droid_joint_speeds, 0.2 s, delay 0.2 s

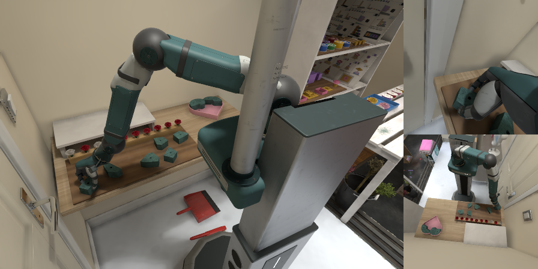R joints -61 68 92 -19 24, 331 556 45, -17 19 -97, 74 68 0, 26, tips 15 17 124, 15 72 125, 6 43 70. Torso joints 833. Base. Camera -331 417 734, 70 -36 -61, -41 -91 6

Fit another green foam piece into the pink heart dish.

[0.01, -0.02, 0.06, -0.09, 0.13, 0.89, 0.000, 0.000, 0.000, 0.000, 0.000, 0.000, 0.000, 0.000, 0.000, 0.000, 0.000, 0.000, 0.00]
